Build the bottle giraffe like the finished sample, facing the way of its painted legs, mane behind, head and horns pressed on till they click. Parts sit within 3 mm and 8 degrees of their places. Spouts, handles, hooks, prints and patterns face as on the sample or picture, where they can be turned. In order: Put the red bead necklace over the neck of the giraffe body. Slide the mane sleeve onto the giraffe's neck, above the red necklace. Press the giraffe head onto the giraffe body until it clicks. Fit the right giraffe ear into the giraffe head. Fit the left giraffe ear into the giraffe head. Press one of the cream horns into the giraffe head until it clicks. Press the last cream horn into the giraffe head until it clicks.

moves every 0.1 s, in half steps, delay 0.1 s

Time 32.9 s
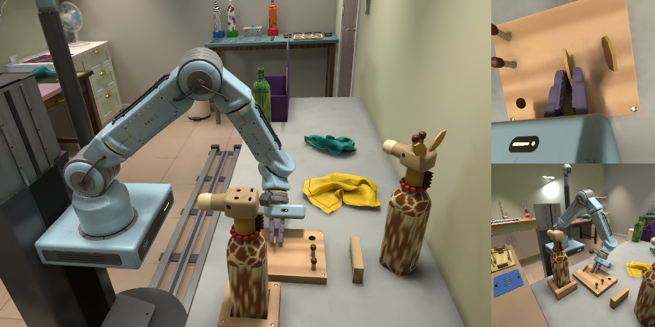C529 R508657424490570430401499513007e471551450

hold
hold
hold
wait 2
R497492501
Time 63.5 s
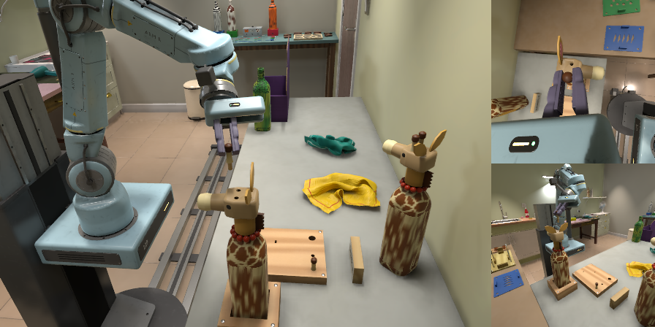C529 R486569380509561421401497487012e411513454

R512528456
R507528466e535510503
R504524482
R501518496
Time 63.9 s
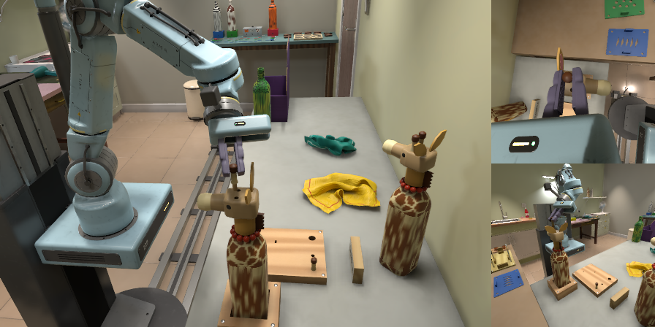C529 R488575372508561421401497487012e419515454

R501514498
hold
hold
hold
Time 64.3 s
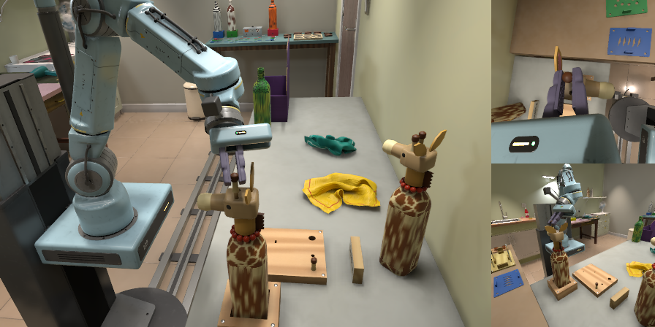C529 R488577371509561421401497487012e421516455

R500510500
R500518500
R500518500
R498514499
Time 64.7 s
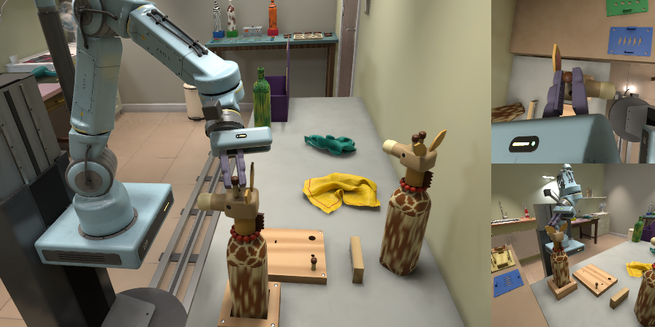C529 R488580371509561421401497487012e422516455

R500514500
R500516500
R500516500
hold
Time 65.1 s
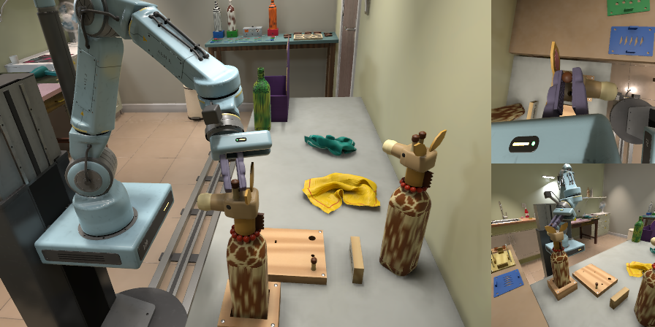C529 R488581371509560421401498487012e423516455

R500514500
hold
R500512500
R500506500
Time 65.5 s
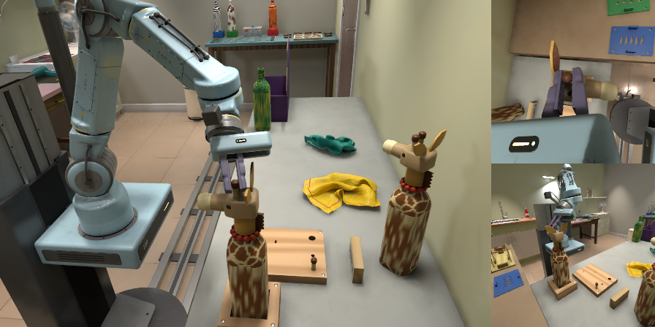C529 R488581371509560421401498487012e423516455

R500500500501500503510
R500498500501500503507
hold
hold
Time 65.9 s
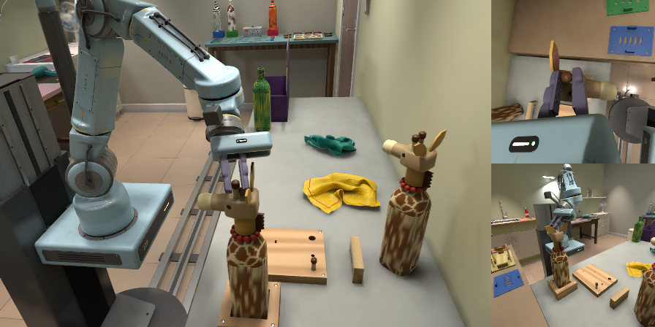C529 R488581371508561421401497487020e423517455

R500496500
R496484499
R494470500
R496464501
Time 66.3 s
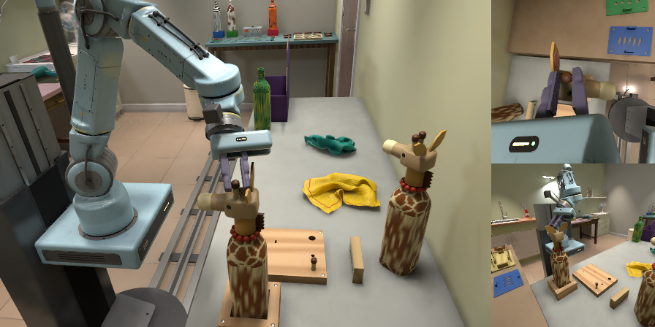C529 R488580371508561421401497487019e422516455

R502468501500500500481
R508482501
R511494504
R513500504
